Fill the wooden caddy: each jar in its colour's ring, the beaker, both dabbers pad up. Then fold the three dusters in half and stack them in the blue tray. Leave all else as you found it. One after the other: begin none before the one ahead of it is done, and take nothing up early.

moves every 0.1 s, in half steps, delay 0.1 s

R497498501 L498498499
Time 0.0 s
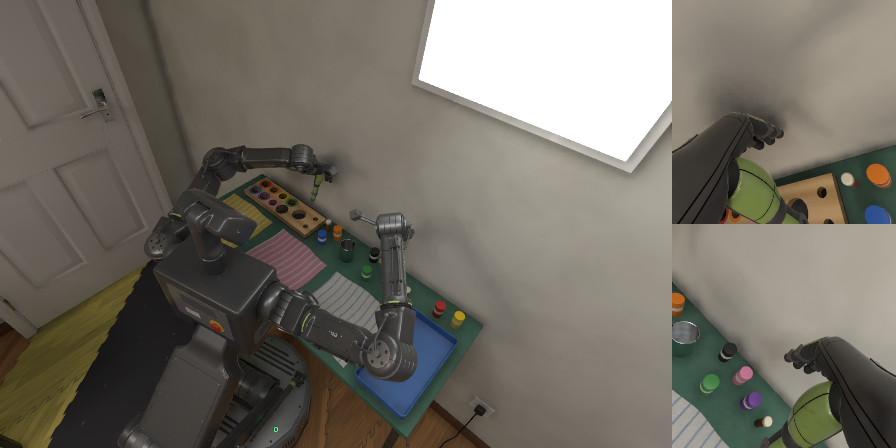C546 R547708430500600499545501589096t515488623i521606624m504606625r487607622l472604602e533682336 L495717505500600500454500411096t515512623i521394624m504394625r487393622l472396602e410690499

L495500491500498500500
L491506479500494500500
L488510467501490498500
L488514456501486498500e503476488
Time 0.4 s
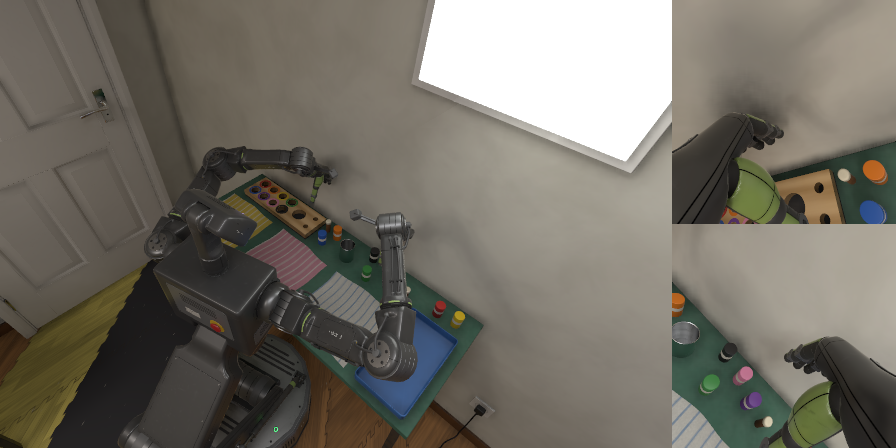C546 R547708430500600499545501589096t515488623i521606624m504606625r487607622l472604602e533682336 L493719501500600500458500409096t515512623i521394624m504394625r487393622l472396602e411690499

L487518453500480500500e508466482
L489522454500476500500e516468477
R498498499 L494524458500476500500e520470474
L497522466500478500500e522470473
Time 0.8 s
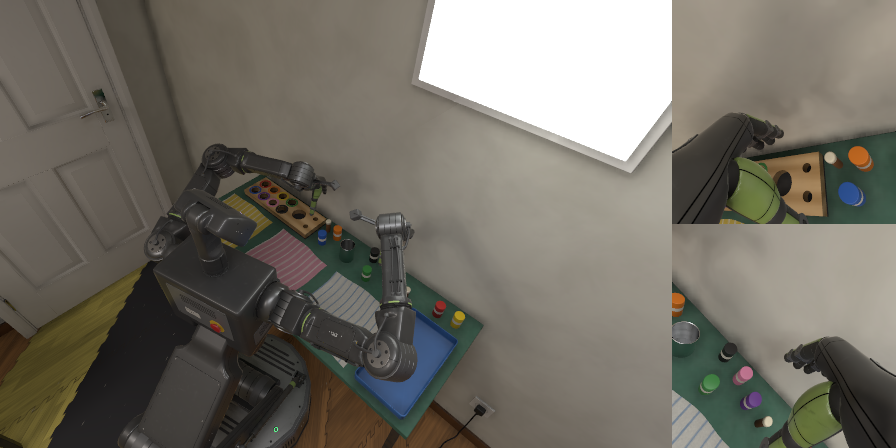C546 R547708430500600499545501589096t515488623i521606624m504606625r487607622l472604602e533682336 L492724491500600500474501404096t515512623i521394624m504394625r487393622l472396602e413683494

L497516475500480500500e521476476
L498514480500484500500e517482479
L498512484497488501500e514486482
L498508490497492501500e511486485
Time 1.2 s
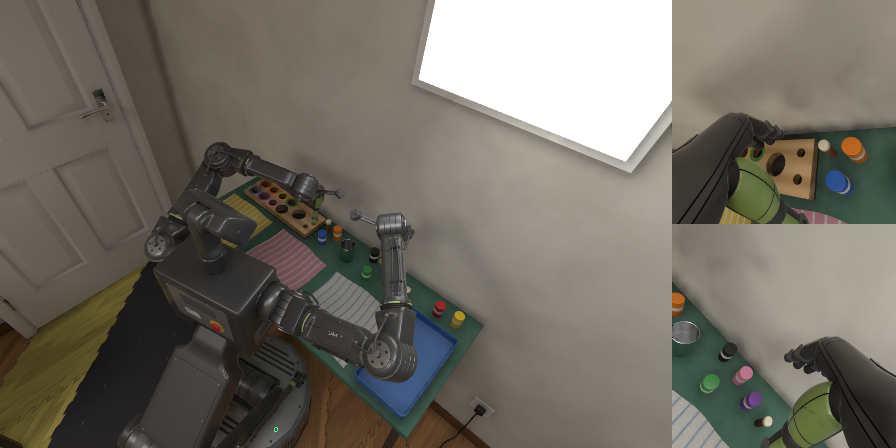C546 R547708430500600499545501589096t515488623i521606624m504606625r487607622l472604602e533682336 L492728486500600500486500401096t515512623i521394624m504394625r487393622l472396602e416678490

L498502495500494500500
hold
hold
hold
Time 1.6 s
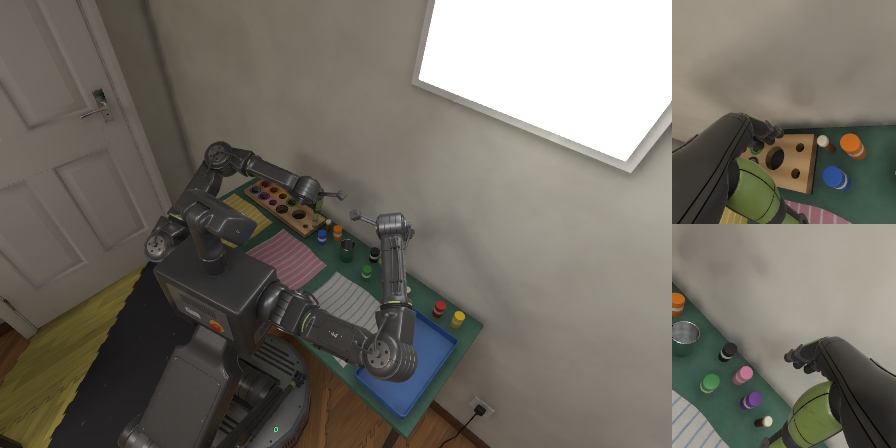C546 R547708430500600499545501589096t515488623i521606624m504606625r487607622l472604602e533682336 L491728485500600500489500401096t515512623i521394624m504394625r487393622l472396602e417677489

hold
L497498501
hold
L496498500
hold
L497498501
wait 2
Lr500503501
Li501500500m501500500r500525500l501510505
Li502500500m502500500r501555484l504540505
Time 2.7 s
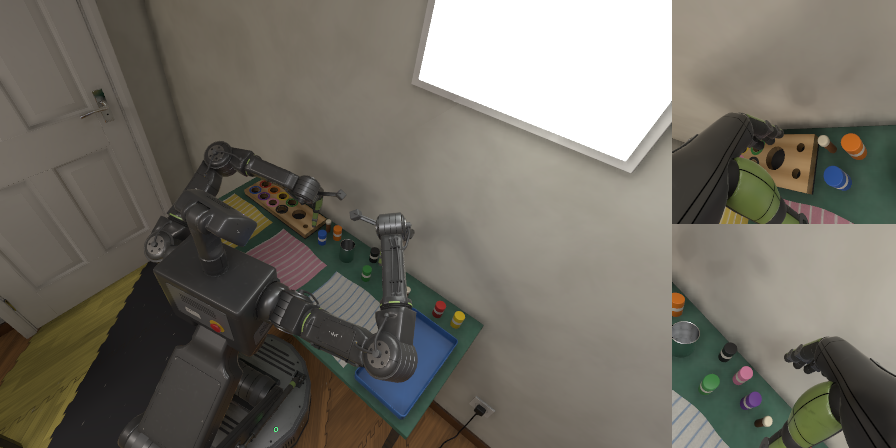C546 R547708430500600499545501589096t515488623i521606624m504606625r487607622l472604602e533682336 L491728485500600500489500401096t515512623i521394624m504394625r487395622l472396602e417677489

Li502500500r502559458l507562483
Lr502538446l506552457
Lr501512463l503524456
Ll500502474
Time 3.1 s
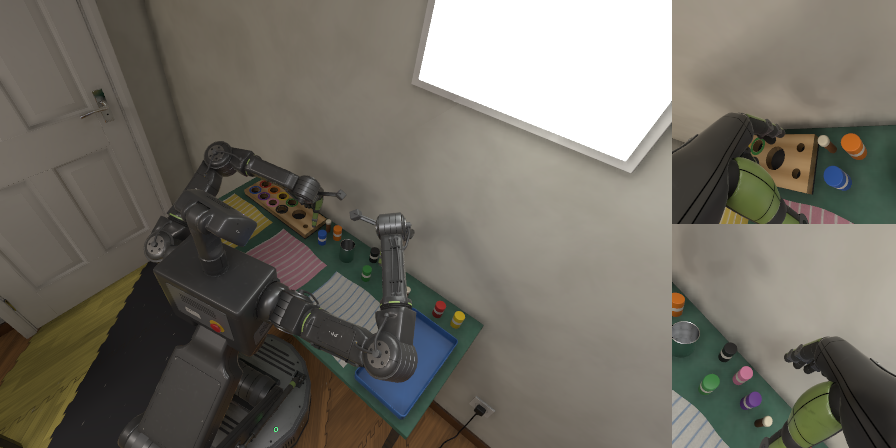C546 R547708430500600499545501589096t515488623i521606624m504606625r487607622l472604602e533682336 L491728485500600500489500401096t515512623i523394624m506394625r489460574l479462576e417677489

Lr500499497l500499491
L497498501r501500498l500499497
L495498502l501500498 B500499499
L491498505 B500498498
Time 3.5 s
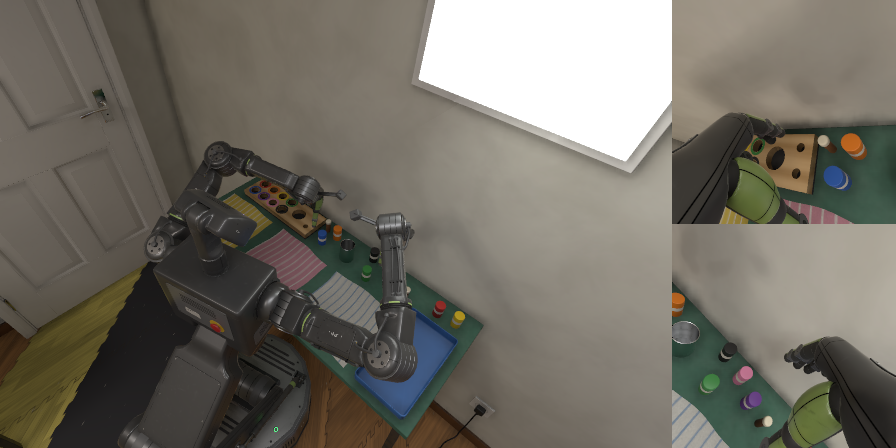C546 R547708430500600499545501589096t515488623i521606624m504606625r487607622l472604602e534682336 L491728485500600500489500401096t515512623i523394624m506394625r490460567l478461561e416677489

L488498508500498500500 B500497496
L485498511 B500496494
L479498513500496500500 B499495492
L474500515 B499493491
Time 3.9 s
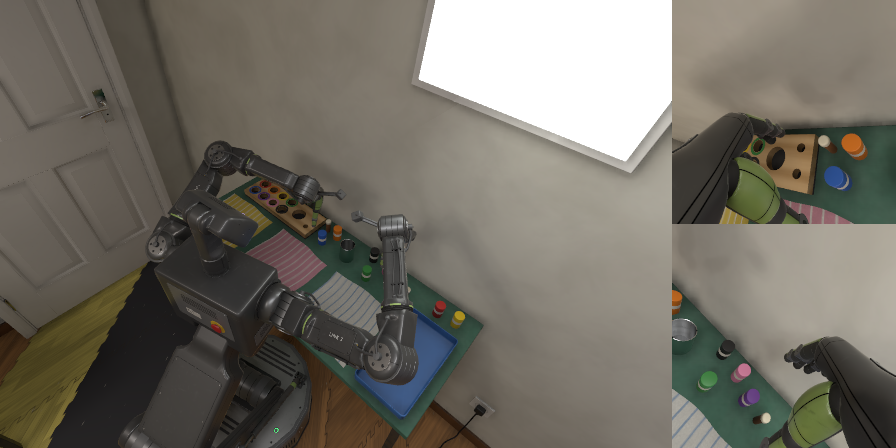C546 R549708427500600499547501588096t515488623i521606624m504606625r487607622l472604602e534682333 L491728486500600500489500401096t515512623i523394624m506394625r490460566l479461560e417677490

L471498516500496500500 B500492490
L470498520500494500500 B500491488
L466500525500494500500 B499491487
L459500524500494500500 B499490486
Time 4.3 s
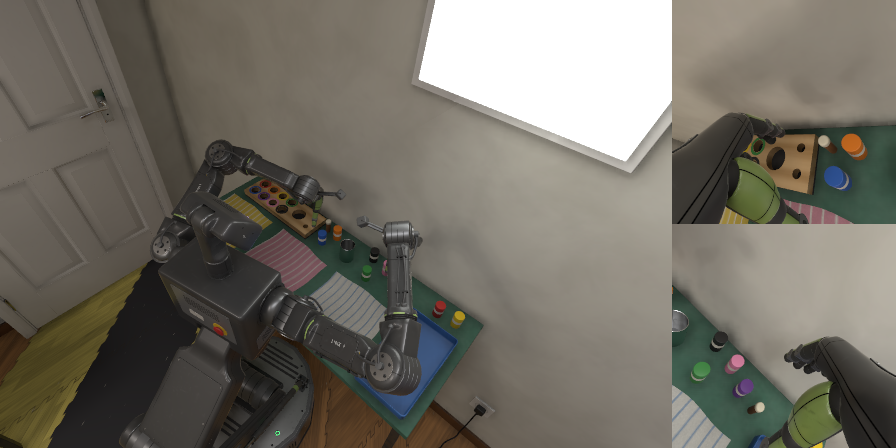C546 R553708421500600499550501587096t515488623i521606624m504606625r487607622l472604602e535682327 L491728485500600500489500401096t515512623i523394624m506394625r490460566l479461560e417677492

L455498524500494500500 B499489484
L455498529500494500500 B499487483
L454498531500492500500 B499486482
L452498532500492500500 B499486481
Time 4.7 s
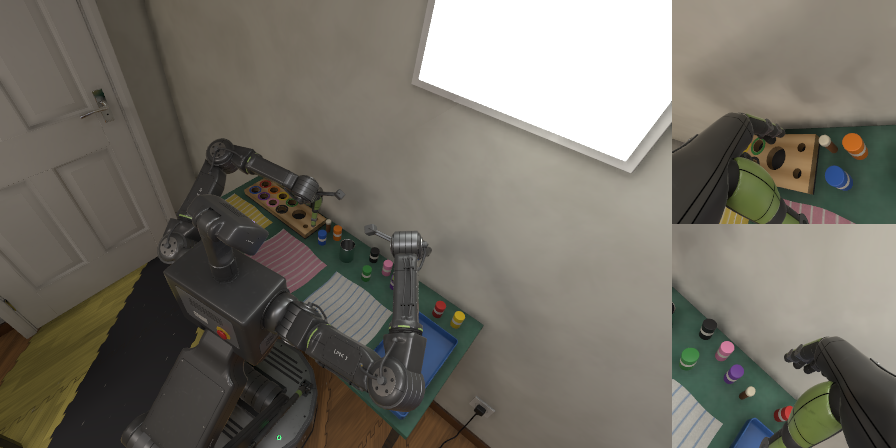C546 R558708412500600499554501584096t515488623i521606624m504606625r487607622l472604602e536682319 L491728486500600500489500401096t515512623i523394624m506394625r490460566l479461560e418677493

L447498532500492500500 B499486480
L444498535500492500500 B499485479
L444498535499492502500 B499484478
L444498535499492502500 B499484478
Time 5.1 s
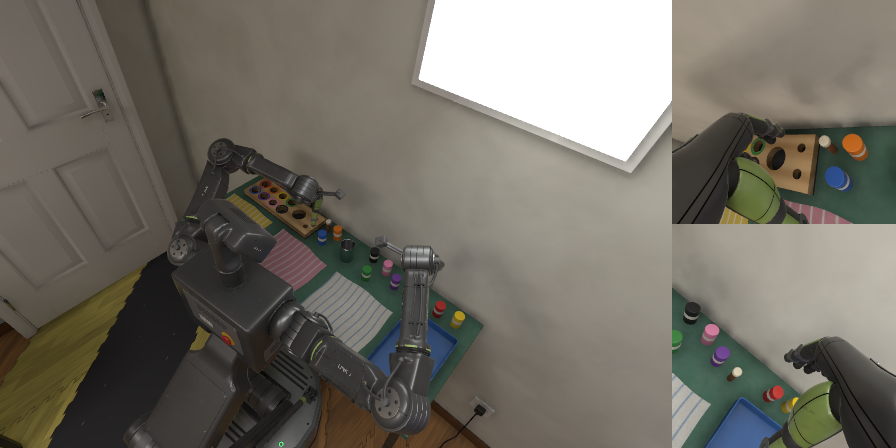C546 R564708401500600500559501581096t515488623i521606624m504606625r487607622l472604602e536682308 L491728486501600500489500401096t515512623i523394624m506394625r490460566l479461560e419678495

L441498536500490500500 B499484478
L441500538500490500500 B498483477
L441500538500490500500e441504510 B498483477
L439498537500490500500 B499483477
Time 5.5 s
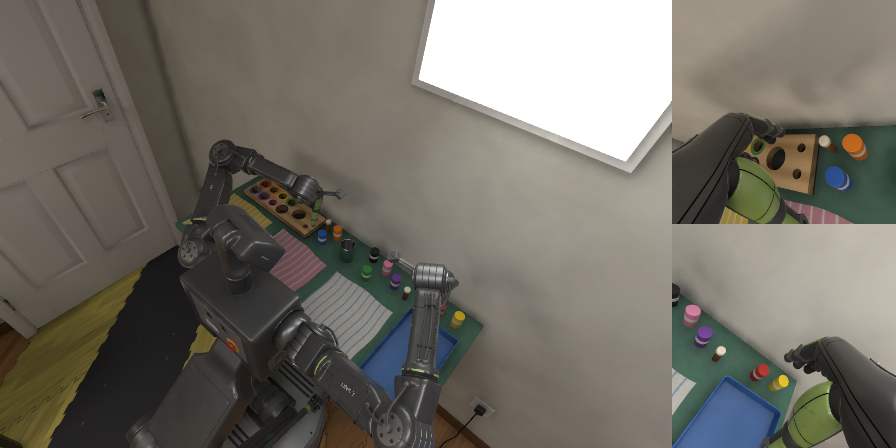C546 R570708387499600500564501576096t515488623i521606624m504606625r487607622l472604602e536682297 L491728486500600500489500401096t515512623i523394624m506394625r490460566l479461560e419680495

L439498537500492500500 B499483477
L441500538499492502500 B499483477
L441500538501490503500 B499484477
L442500539500490500500 B499484478
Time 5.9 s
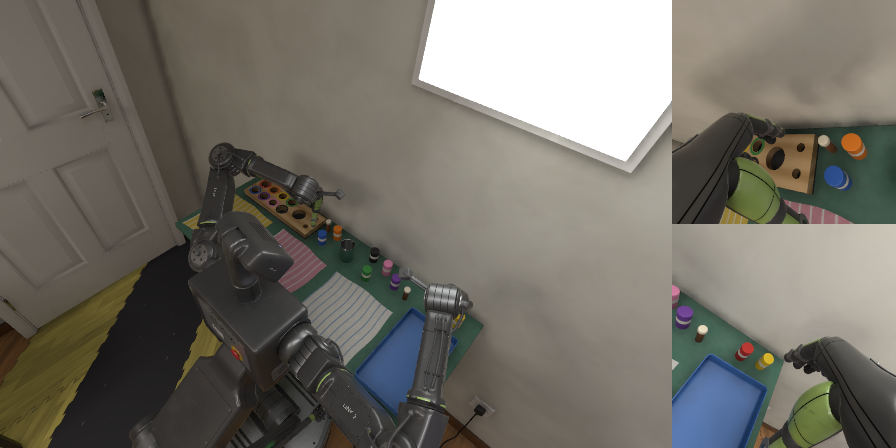C546 R576708373499600500570501572096t515488623i521606624m504606625r487607622l472604602e535682286 L491728485500600500489500401096t515512623i523394624m506394625r490460566l479461560e419683494

L443500537500490500500 B498484478
L444498535500492500500 B498484479
L447498534500492500500 B499485479
L449500533500492500500 B499486480
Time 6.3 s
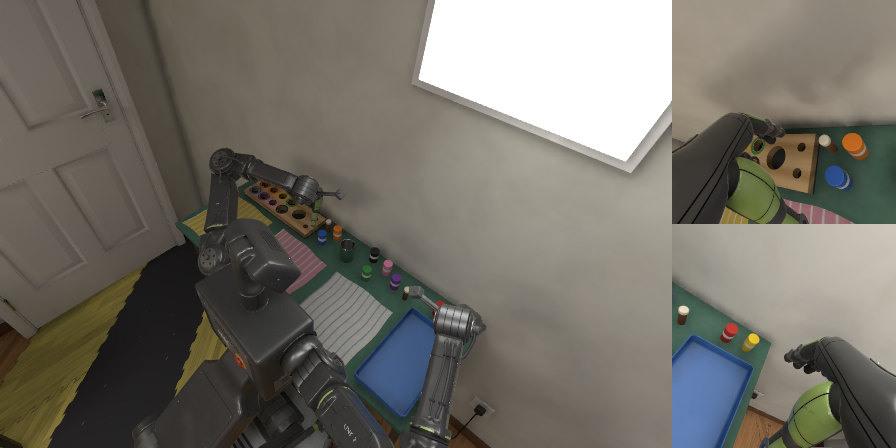C546 R579708359499600500574501567096t515488623i521606624m504606625r487607622l472604602e533682275 L490728485501600500489500401096t515512623i523394624m506394625r490460566l479461560e418688492

L454500533499492502500e453514498 B499486481
L454500531499492502500e451512497 B499487482
L456500527500494500500 B499488483
L459500526502494501500 B499488484
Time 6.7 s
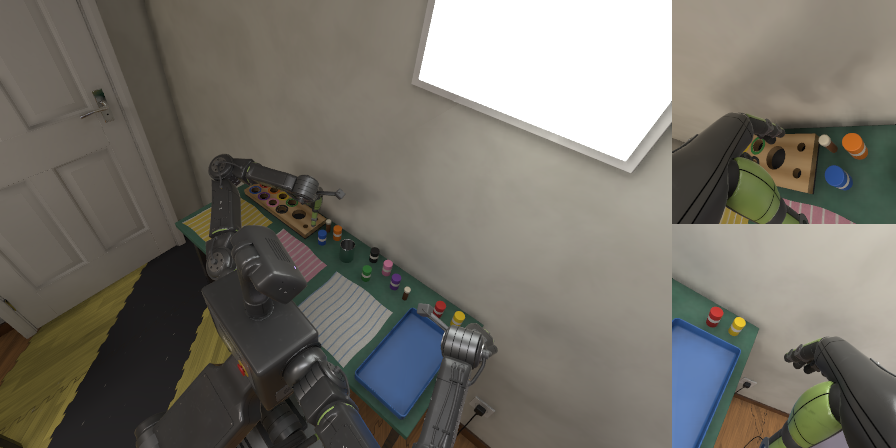C546 R582708346499600500578501562096t515488623i521606624m504606625r487607622l472604602e531682266 L490728485500600500489500401096t515512623i523394624m506394625r490460566l479461560e417692490

L463498526500494500500 B500489485
L469498522500494500500 B500490487
L472500521 B499492489
L475500518500496500500 B499493490
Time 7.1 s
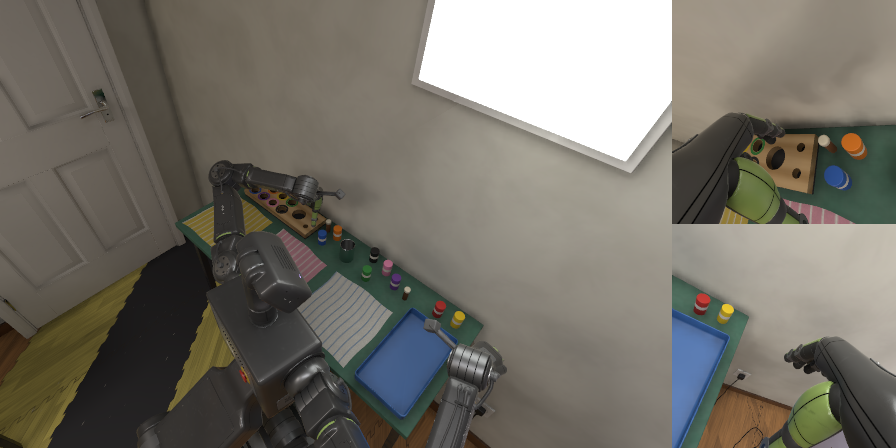C546 R584708338499600500581501559096t515488623i521606624m504606625r487607622l472604602e529682259 L491728485500600500489500401096t515512623i523394624m506394625r490460566l479461560e417696487

L476500516500496500500 B500494491
L481500514 B500494492
L489500511500498500500 B500495494
L492498508 B500497496
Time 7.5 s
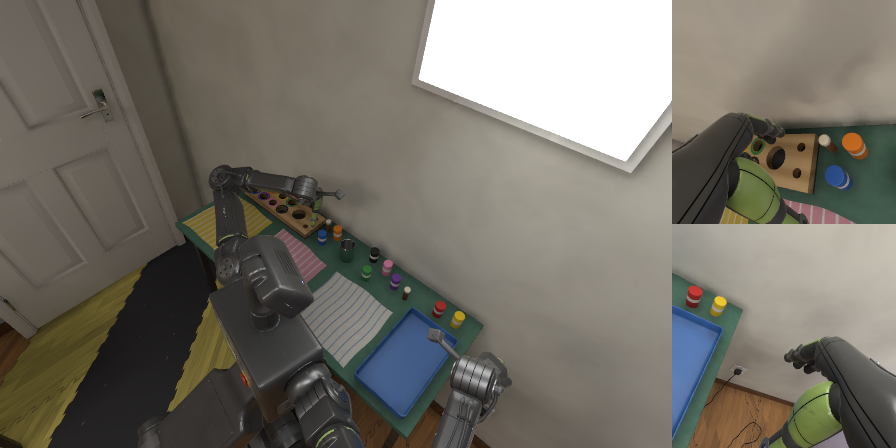C546 R584708333499600500582501557096t515488623i521606624m504606625r487607622l472604602e528682256 L491728485500600500488500401096t515512623i523394624m506394625r490460566l479461560e418698486

L494498504
L496500505
hold
hold
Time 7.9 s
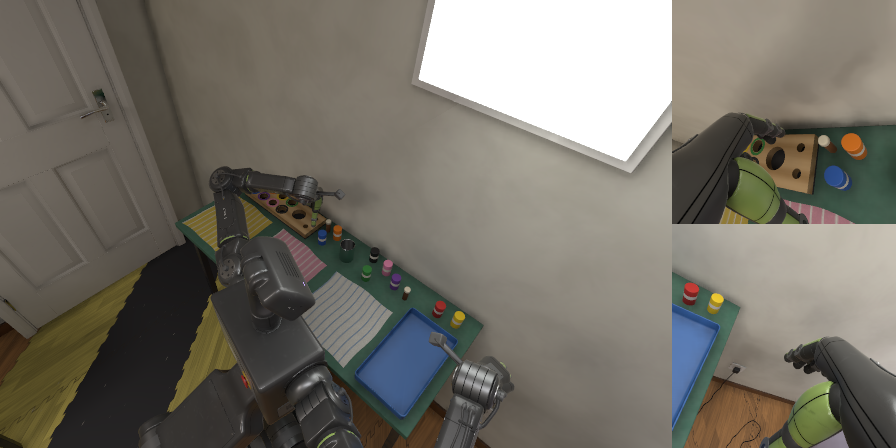C546 R584708332499600500582501557096t515488623i521606624m504606625r487607622l472604602e528682255 L491728486501600500488500401096t515512623i523394624m506394625r490460566l479461560e417699486

hold
L504508502500498500500t500494501i500509501m500507500
L506516502500496500500t500488501i500515501m500512500
L507520503500494500500t500487501i501514501m500512500
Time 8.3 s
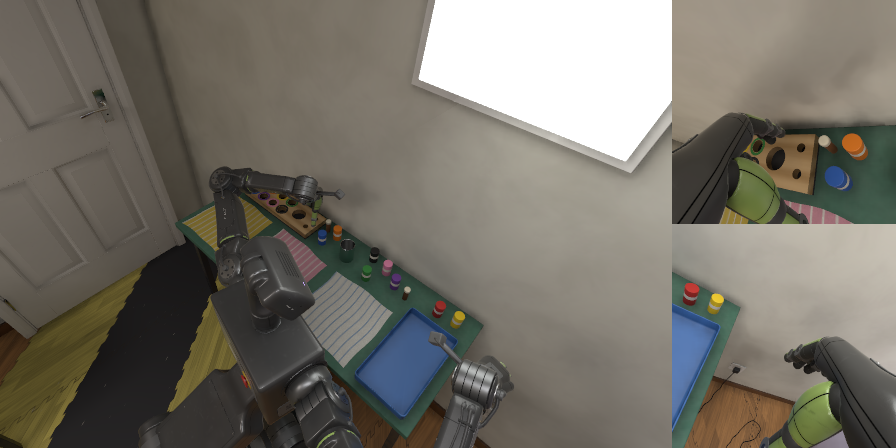C546 R584708332499600500582501557096t515488623i521606624m504606625r487607622l472604602e528682255 L491729486501600500489500401094t515509624i523400625m506398625r490460566l479461560e418699486

L507520503500494500500t500487500i501511500m500512500
L507522503500494500500t500488500i500511500m500512500
L507522503500494500500t500489500m500512500
L507522505500494500500t500489500i500503500m500504500r500500499l500500499
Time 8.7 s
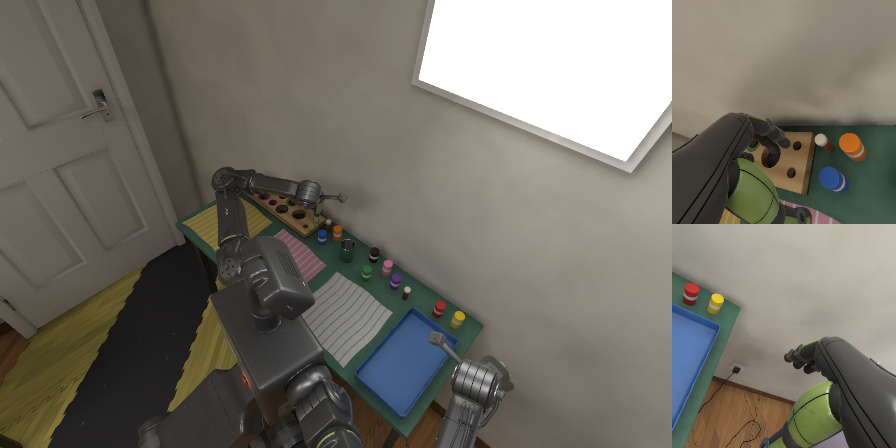C546 R584708332499600500582501557096t515488623i521606624m504606625r487607622l472604602e528682255 L492734486500600500494500400062t515492624i524417626m506414625r490460566l479461560e420700487

L507522505500494500500t500497500i500502500m500504500r499500500l500499500
L507520503500494500500t500490499i500506499m500506499r500500499l500500499
L507520503500494500500t501478496i499513498m500513497r500500497l500500498
L507522505500494500500t500502500i500499500m501500500r500500501l500500501
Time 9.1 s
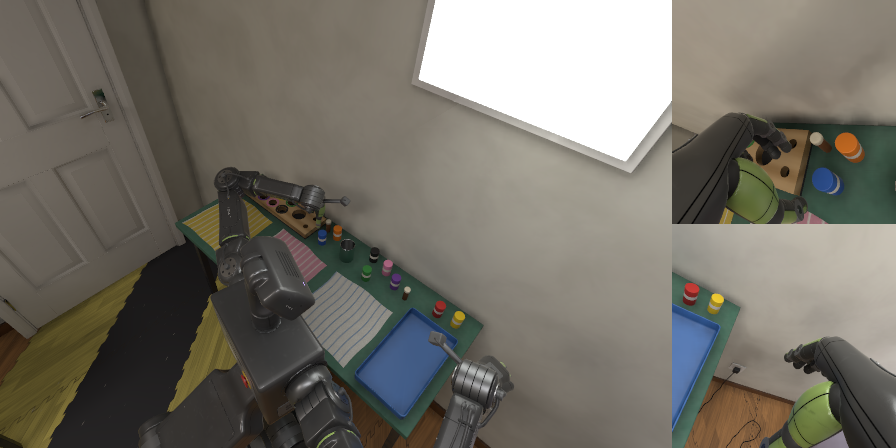C546 R584708332499600500582501557096t515488623i521606624m504606625r487607622l472604602e528682255 L494738487500600500498500400045t515482624i524423625m506422625r490460565l479461559e422701487

L505522504500494500500r500500501l500500501
L506522502500494500500
L507520503500494500500
L507522503500494500500
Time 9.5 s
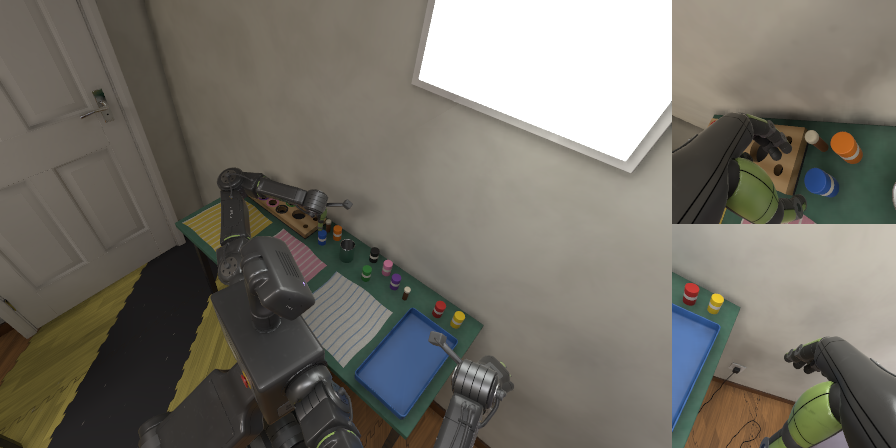C546 R584708332499600500582501557096t515488623i521606624m504606625r487607622l472604602e528682255 L495743488500600500503500400050t515486624i524420625m507420625r490460566l478461559e424701488

L506522502
L504522502500498500500
L501522503500498500500
L500522500
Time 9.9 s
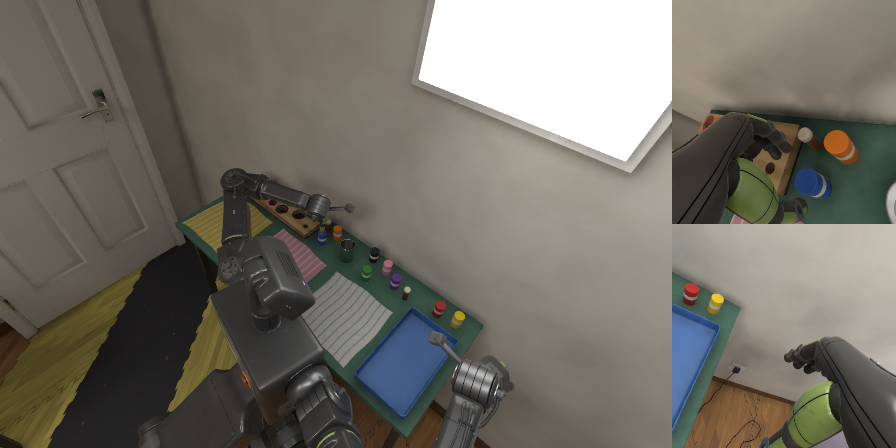C546 R584708332499600500582501557096t515488623i521606624m504606625r487607622l472604602e528682255 L496749488500600500506500400051t515487624i524420625m507420625r490460566l478461559e425703488

L500522500
L500522500
L500522500
L499522502
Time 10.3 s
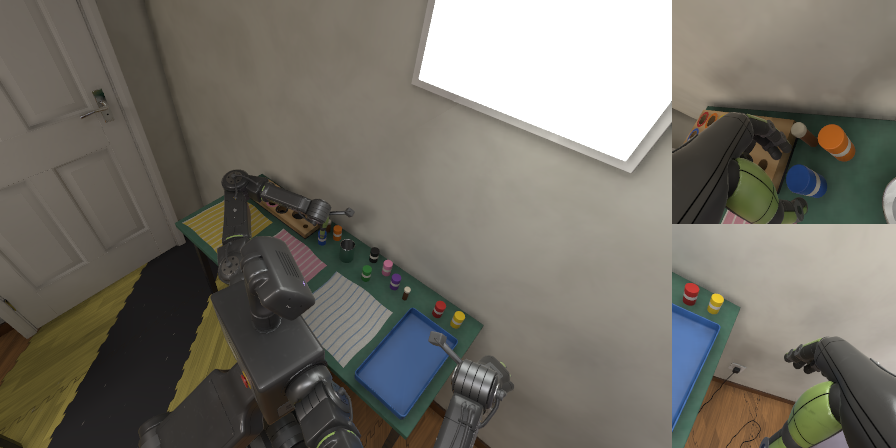C546 R584708332499600500582501557096t515488623i521606624m504606625r487607622l472604602e528682255 L496754488500600500506500400051t515487624i524420625m507420625r490460566l478461559e425704489

L501522503e500498500
L500520500e500498500
L500514500
L500508500
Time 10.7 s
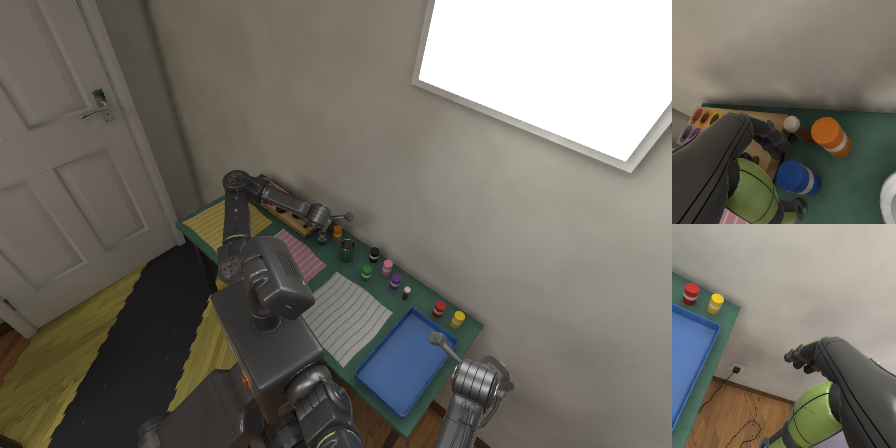C546 R584708332499600500582501557096t515488623i521606624m504606625r487607622l472604602e528682255 L496759488500600500506500400051t515487624i524420625m507420625r490460566l478461559e425705489

hold
L502500501
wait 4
L500500500
hold
hold
Lt500494500i500505500m500505500
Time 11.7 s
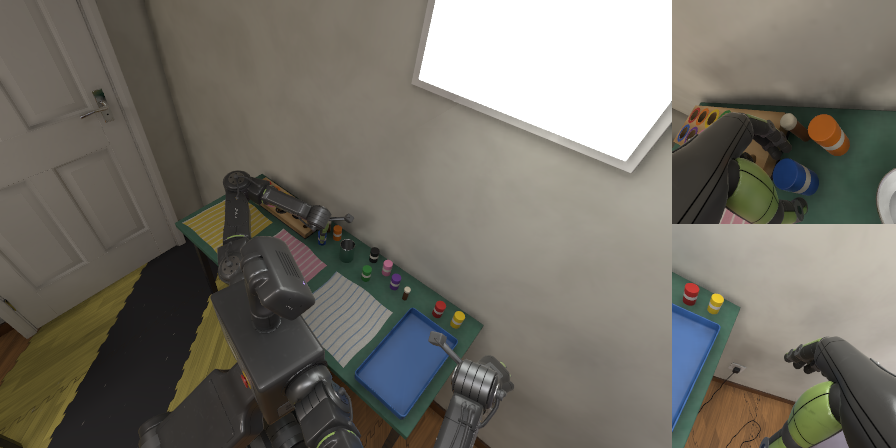C546 R584708332499600500582501557096t515488623i521606624m504606625r487607622l472604602e528682255 L496759488500600500506500400051t515487624i524420625m507420625r490460566l478461559e426705489

hold
Li500505500m500505500
Lt500496500i500505500m500505500
Lt500496500i500505500m500505500
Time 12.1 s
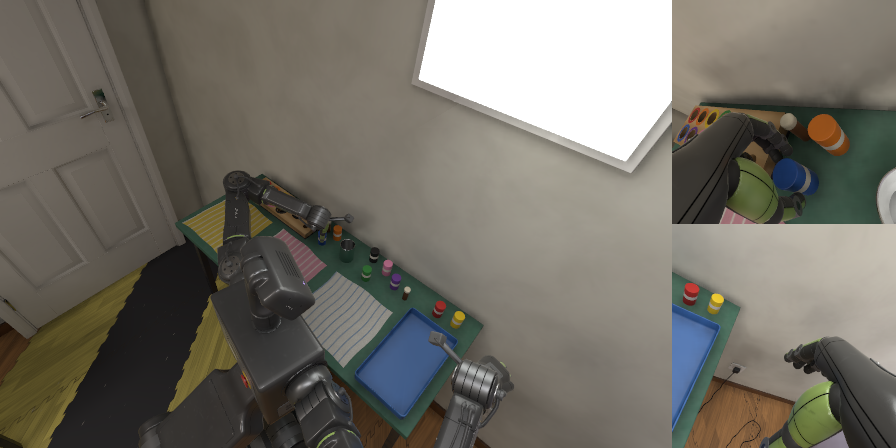C546 R584708332499600500582501557096t515488623i521606624m504606625r487607622l472604602e528682255 L496759488500600500506500400039t515481624i524426625m507426625r490460566l478461559e426705489

Li500505500m500505500
Lt500496500i500505500m500505500
Lt500496500i500505500m500505500
Lt500496500i500505500m500505500
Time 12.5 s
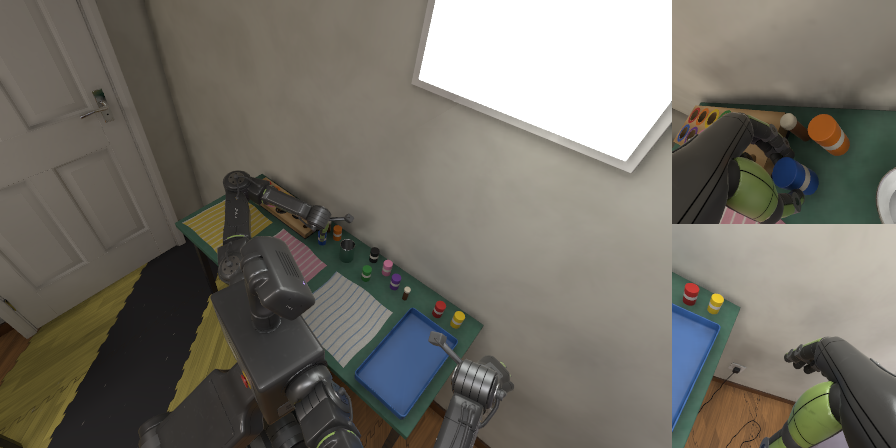C546 R584708332499600500582501557096t515488623i521606624m504606625r487607622l472604602e528682255 L496759488500600500506500400029t515477624i524432626m507433625r490460566l478461559e426705489

Lt500501500i500501500m500505500
Lt500498500i500501500m499500500
Lt500491498i500503499m499501499r500500499l500500499
Lt501485497i499506498m500503498r500500497l501500497
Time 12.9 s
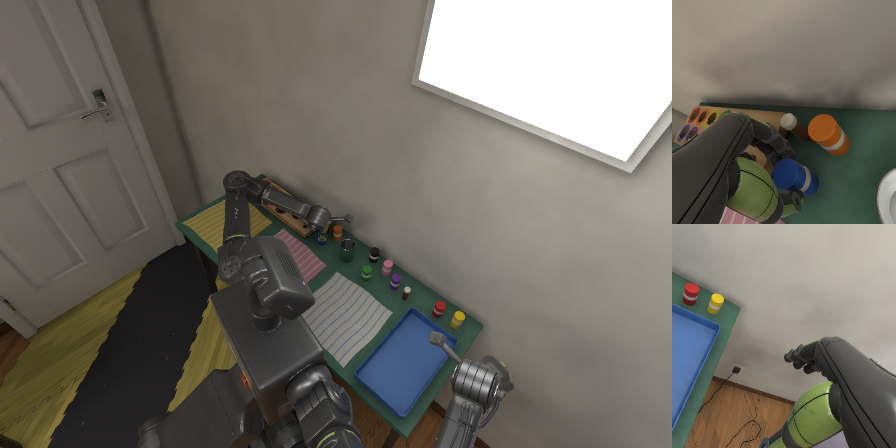C546 R584708332499600500582501557096t515488623i521606624m504606625r487607622l472604602e528682255 L496759488500600500506500400028t515477625i524433626m506434625r490460566l478461559e426705489

Li499507498m500505498
Lt501487497i499508498m500506498r500500497l501499497
Lr500500497l501499498
Lm500506498l500500498
Lt501487497r500500497l500500498
Lt502486497i499508498l500500498
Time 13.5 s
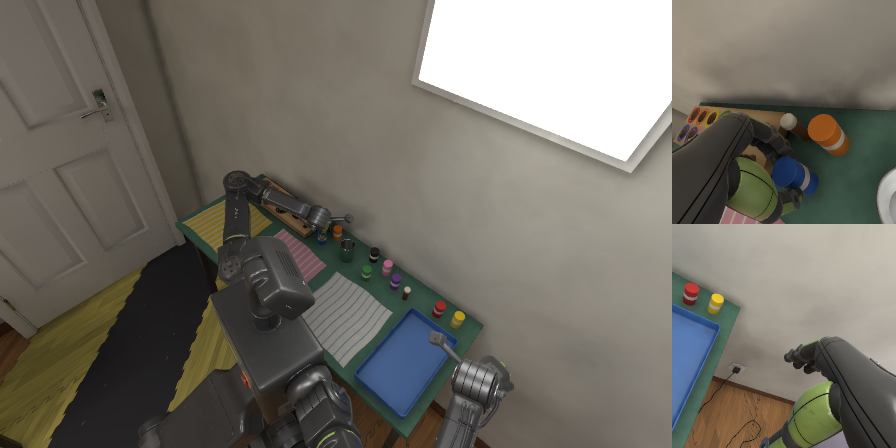C546 R584708332499600500582501557096t515488623i521606624m504606625r487607622l472604602e528682255 L496759488500600500506500400026t515475624i524433625m506435625r490460560l479460554e426705489

L500496500r500499497l500499498
L500482500l500499498
L502464501
L502448501r499499499l500499499
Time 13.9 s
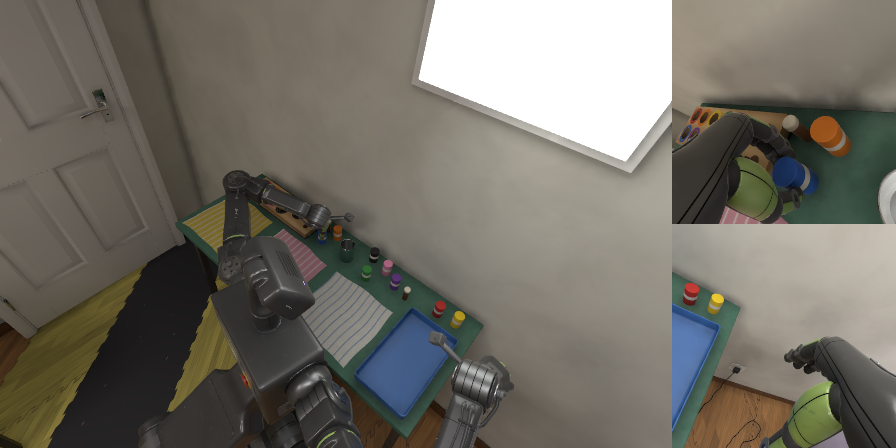C546 R584708332499600500582501557096t515488623i521606624m504606625r487607622l472604602e528682255 L496755488501600500506500400026t515475624i524433625m506435625r491459557l479459552e425704489

L494440504
L475446522
L454460541r500499499
L435480555
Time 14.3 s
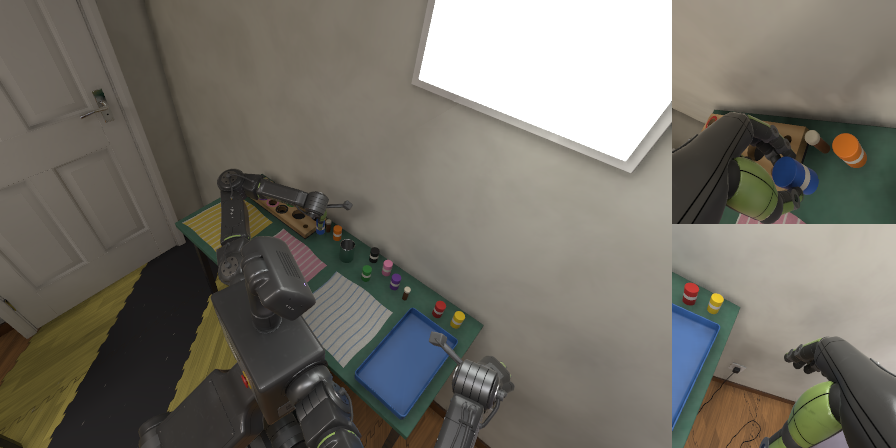C546 R585708332499600500582501557096t515488623i521606624m504606625r487607622l472604602e528682255 L491744493500600500506500400026t515475624i524433625m506435625r490458557l478458551e419704487

L427494565
L426498568
L426498567
L427500565
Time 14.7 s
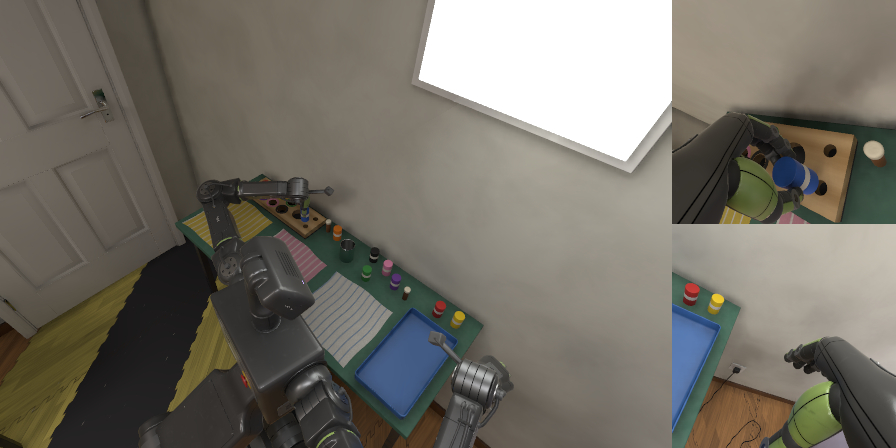C546 R584708332499600500582501557096t515488623i521606624m504606625r487607622l472604602e528682255 L475743507501600500506500400026t515475624i524433625m506435625r490458556l478458551e402714481

L426500567
L426500567
L427498565e462534471
L427498565e471534475
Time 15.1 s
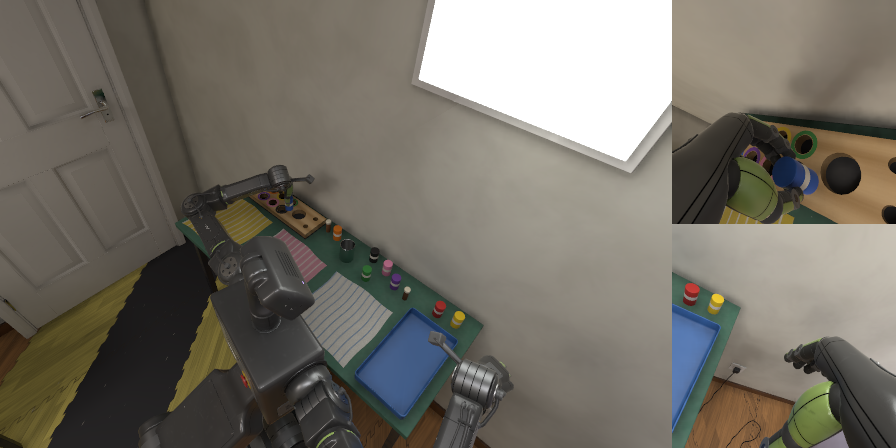C546 R584708332500600500582501557096t515488623i521606624m504606625r487607622l472604602e528683255 L458744521501600500506500400026t515475624i524433625m506435625r490458556l478458551e391722475

L427500565e475528477
L429500566e482520481
L427500565501498503500e487516486
L426498567e489512489
